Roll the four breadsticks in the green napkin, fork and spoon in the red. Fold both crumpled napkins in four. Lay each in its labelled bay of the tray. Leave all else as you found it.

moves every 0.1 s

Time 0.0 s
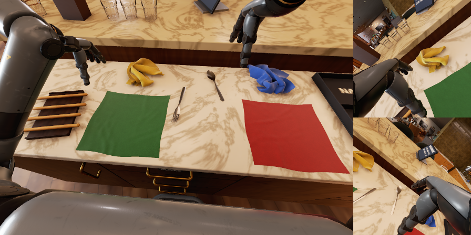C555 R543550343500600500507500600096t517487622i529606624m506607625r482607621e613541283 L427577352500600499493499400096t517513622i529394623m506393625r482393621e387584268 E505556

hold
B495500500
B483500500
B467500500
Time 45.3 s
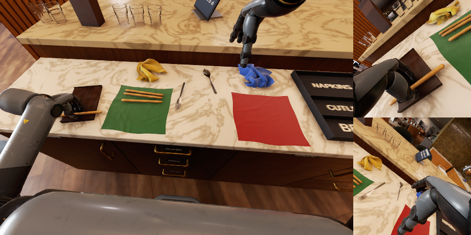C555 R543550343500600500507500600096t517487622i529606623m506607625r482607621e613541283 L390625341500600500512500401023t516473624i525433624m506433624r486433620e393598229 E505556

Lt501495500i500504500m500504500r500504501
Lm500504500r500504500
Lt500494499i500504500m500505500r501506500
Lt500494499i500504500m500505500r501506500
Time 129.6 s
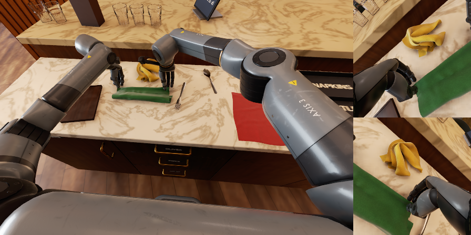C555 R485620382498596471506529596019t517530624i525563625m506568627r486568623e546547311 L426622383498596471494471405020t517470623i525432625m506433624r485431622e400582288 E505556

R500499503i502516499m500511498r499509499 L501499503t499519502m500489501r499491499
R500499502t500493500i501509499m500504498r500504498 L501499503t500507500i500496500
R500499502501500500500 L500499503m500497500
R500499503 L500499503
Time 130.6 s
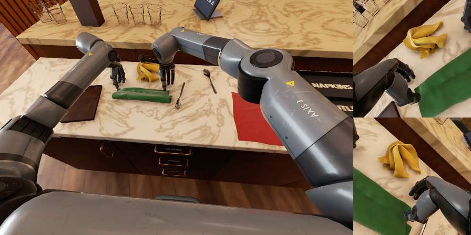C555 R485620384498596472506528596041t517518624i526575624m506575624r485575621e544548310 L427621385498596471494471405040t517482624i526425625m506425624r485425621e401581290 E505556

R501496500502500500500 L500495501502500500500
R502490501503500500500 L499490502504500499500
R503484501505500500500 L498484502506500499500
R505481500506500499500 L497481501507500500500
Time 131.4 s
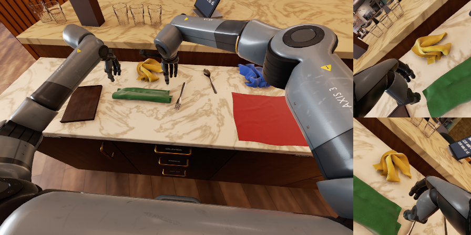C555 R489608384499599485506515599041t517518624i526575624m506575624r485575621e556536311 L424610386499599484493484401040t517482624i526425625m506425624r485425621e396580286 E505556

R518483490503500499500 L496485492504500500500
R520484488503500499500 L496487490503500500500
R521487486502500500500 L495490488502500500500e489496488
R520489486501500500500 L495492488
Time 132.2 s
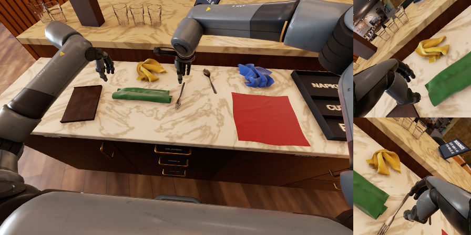C555 R503599375499600490507510599041t517518624i526575624m506575624r485575621e574526307 L421603379499600491493491401040t517482624i526425625m506425624r485425621e390579278 E505556

hold
hold
L500499500
R500495500e499494500 L500494500e500495500
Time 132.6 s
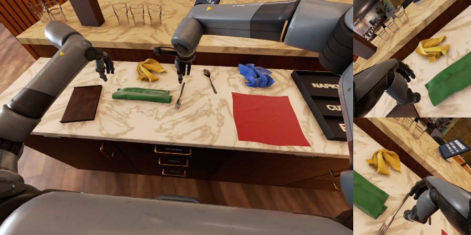C555 R503599375499599490507510599041t517518624i526575624m506575624r485575621e574526307 L421603378499600490493490401040t517482624i526425625m506425624r485425621e390579278 E505556

R500486500e499486500 L500487500e500487500
R500479500e500480500 L500479499e500480500
R500476499e500478500 L501476499e500478500
R500478499e500478500 L501478499e500478500
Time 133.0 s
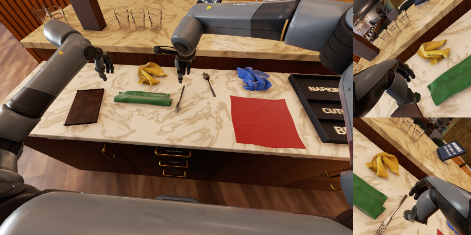C555 R503598375499599490507510599041t517518624i526575624m506575624r485575621e574526307 L421602378499600490493490401040t517482624i526425625m506425624r485425621e390579278 E505556

R500483499e500481500 L500483500e500481499
R500492500 L500492500e500489499
L500499500
hold
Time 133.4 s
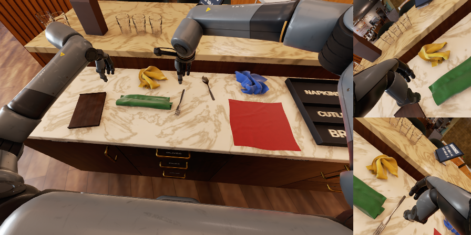C555 R503600375499599490507510599041t517518624i526575624m506575624r485575621e573526307 L421604378499600490493490401040t517482624i526425625m506425624r485425621e390579278 E505556

hold
hold
hold
B500500497
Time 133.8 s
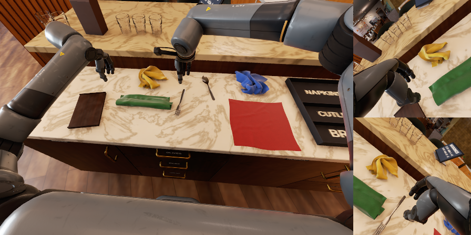C555 R503599375499599490507510599041t517518624i526575624m506575624r485575621e573526307 L421603378499600490493490401040t517482624i526425625m506425624r485425621e390579278 E505556

B500500492
B500500484
B500500477
R502500500 L502499500 B500500470
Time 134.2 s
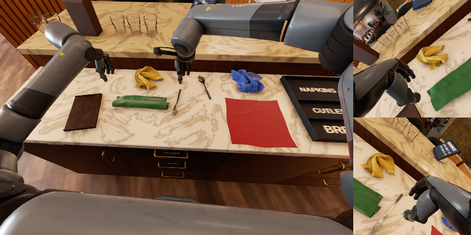C555 R503599375499599490507510599041t517518624i526575624m506575624r485575621e574526307 L421604378499600490493490401040t517482624i526425625m506425624r485425621e390579278 E505556

B500500464
L502500500 B500500458
B500500452
B500500447
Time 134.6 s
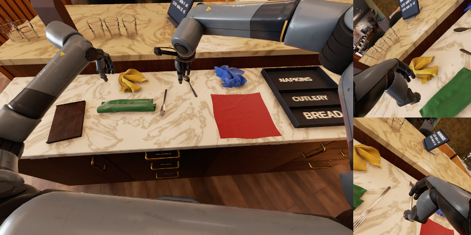C555 R503599375499599490507510599041t517518624i526575624m506575624r485575621e574526307 L422604378499600490493490401040t517482624i526425625m506425624r485425621e390579278 E505556

L501499500 B500500442
R502499499 B500500437
L501499500 B500500432
B500500428
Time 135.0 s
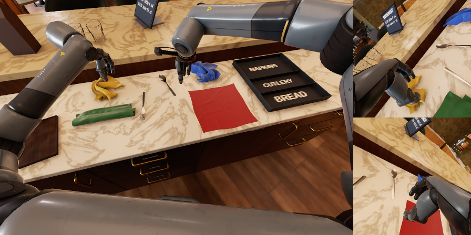C555 R504599375499599490507510599041t517518624i526575624m506575624r485575621e574526307 L422603379499600490493490401040t517482624i526425625m506425624r485425621e390579278 E505556

R501500500 B500500425
L501500500 B500500421
B500500418
B500500416
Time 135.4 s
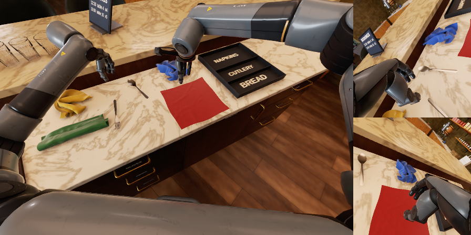C555 R504599375499599490507510599041t517518624i526575624m506575624r485575621e574526307 L422604379499600490493490401040t517482624i526425625m506425624r485425621e390579278 E505556

B500500415
B500500414
B500500414
B500500414
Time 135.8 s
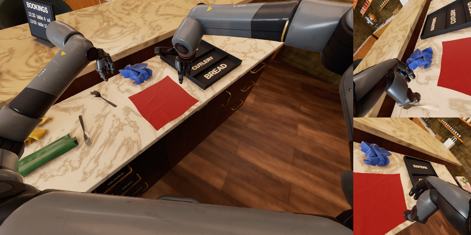C555 R504599375499599490507510599041t517518624i526575624m506575624r485575621e574526307 L422603379499600490493490401040t517482624i526425625m506425624r485425621e390579278 E505556

B500500415
B500500416
B500500419
B500500421
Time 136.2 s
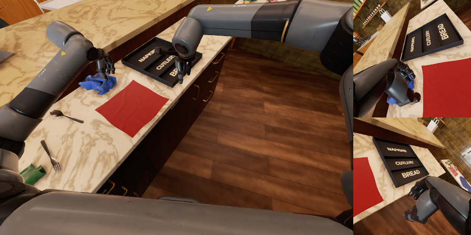C555 R504599375499599490507510599041t517518624i526575624m506575624r485575621e574526307 L422603379499600490493490401040t517482624i526425625m506425624r485425621e390579278 E505556

B500500424
B500500427
B500500432
B500500436
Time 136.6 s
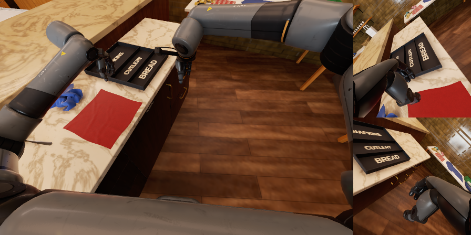C555 R504599375499599490507510599041t517518624i526575624m506575624r485575621e574526307 L422603379499600490493490401040t517482624i526425625m506425624r485425621e390579278 E505556

B500500441
L499499499 B500500447
R499500499 B500500453
L499500499 B500500458
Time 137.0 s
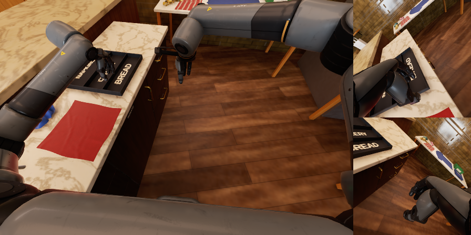C555 R504599375499599490507510599041t517518624i526575624m506575624r485575621e574526307 L422603379499600490493490401040t517482624i526425625m506425624r485425621e390579278 E505556

B500500464
R499499500 L499500499 B500500471
B500500478
B500500484
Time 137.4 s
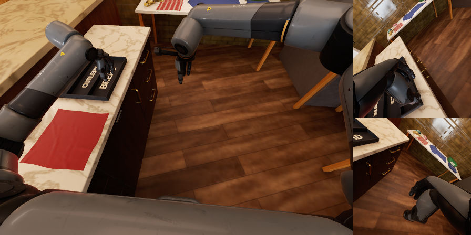C555 R503599375499599490507510599041t517518624i526575624m506575624r485575621e573526307 L422603378499600490493490401040t517482624i526425625m506425624r485425621e390579278 E505556

R498500500 L498500499 B500500491
B502500497
B508500501
B518500501
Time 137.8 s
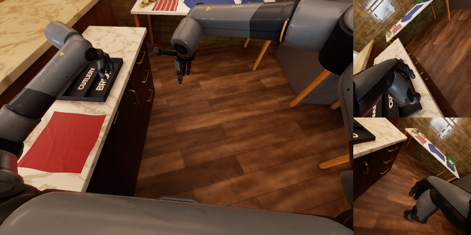C555 R503599375499599490507510599041t517518624i526575624m506575624r485575621e573526308 L421603379499600490493490401040t517482624i526425625m506425624r485425621e390579279 E505556

B529500501
B539500500
B548500500
B554500501
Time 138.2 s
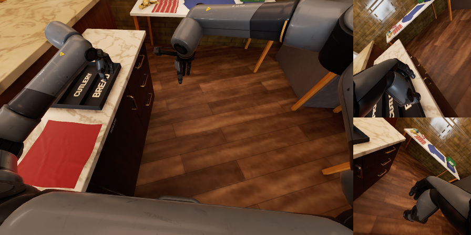C555 R503599375499600490507510599041t517518624i526575624m506575624r485575621e573526308 L421603379499600491493491401040t517482624i526425625m506425624r485425621e390579278 E505556

B558500501
B560500501
B561500501
B559500501
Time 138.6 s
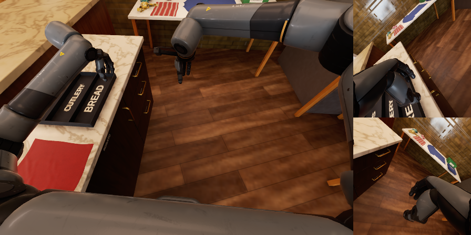C555 R503599375499599490507510599041t517518624i526575624m506575624r485575621e573526307 L421603378499600490493490401040t517482624i526425625m506425624r485425621e390579278 E505556

B555500501
B549500501
B542500500
B533500500
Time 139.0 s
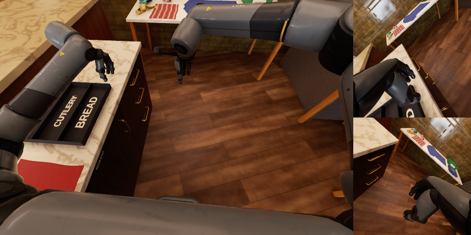C555 R503600375499599489507511599041t517518624i526575624m506575624r485575621e573526308 L421604378499599490493490401040t517482624i526425625m506425624r485425621e390579279 E505556

B522500500
B511500500
B503500502
B500500507
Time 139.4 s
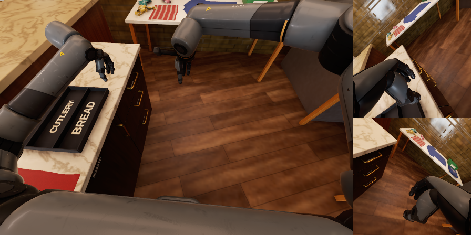C555 R503600375499599489507511599041t517518624i526575624m506575624r485575621e573526306 L421604378499599490493490401040t517482624i526425625m506425624r485425621e390579277 E505556

B501500514
B502500522
R498501502 L498502502 B502500529
B503500535
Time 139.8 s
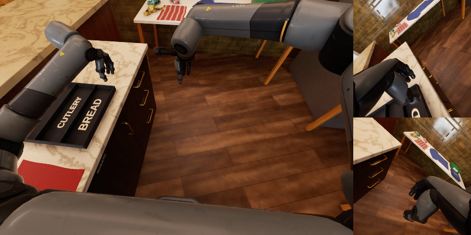C555 R503599375499599490507510599041t517518624i526575624m506575624r485575621e572526308 L421603378499600490493490401040t517482624i526425625m506425624r485425621e389579277 E505556

B504500541
B504500546
B504500552
L499500500 B505500557
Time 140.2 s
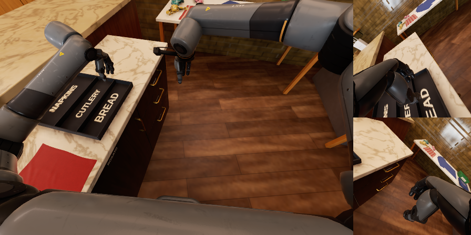C555 R503599375499599490507510599041t517518624i526575624m506575624r485575621e573526307 L421603378499600490493490401040t517482624i526425625m506425624r485425621e389579278 E505556

L499500500 B506501563
R499500500 B506501567
R498500500 B506501571
B507501574
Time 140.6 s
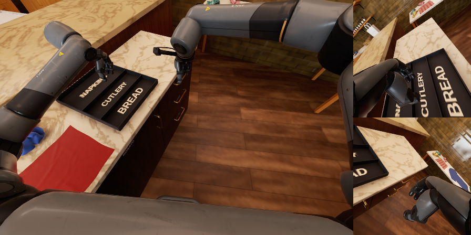C555 R503599375499599490507510599041t517518624i526575624m506575624r485575621e573526307 L421603378499600490493490401040t517482624i526425625m506425624r485425621e389579277 E505556

L499499499 B507501578
B507501581
B507501583
L500500499 B507501584
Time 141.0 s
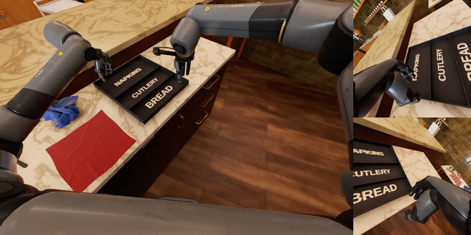C555 R502599375499599490507510599041t517518624i526575624m506575624r485575621e573526307 L421603378499600490493490401040t517482624i526425625m506425624r485425621e389579277 E505556

B507501585
B508501585
L500499499 B508501585
B507501584
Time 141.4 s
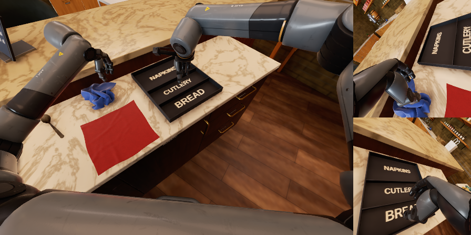C555 R503599375499599490507510599041t517518624i526575624m506575624r485575621e573526307 L421603378499600490493490401040t517482624i526425625m506425624r485425621e389579277 E505556

B507501583
B507501581
B507501578
B506501575
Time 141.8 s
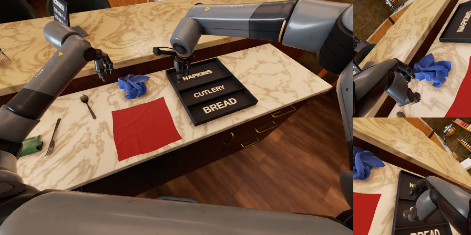C555 R503599375499599490507510599041t517518624i526575624m506575624r485575621e573526307 L421603378499600490493490401040t517482624i526425625m506425624r485425621e390579277 E505556

B506501571
B506501567
B506501563
L501500500 B505501559
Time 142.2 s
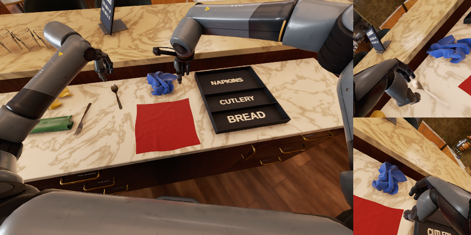C555 R503599375499599490507510599041t517518624i526575624m506575624r485575621e573526307 L421603378499600490493490401040t517482624i526425625m506425624r485425621e390579277 E505556

B504501553
B504501547
R502499499 B503501542
L502499500 B503501536
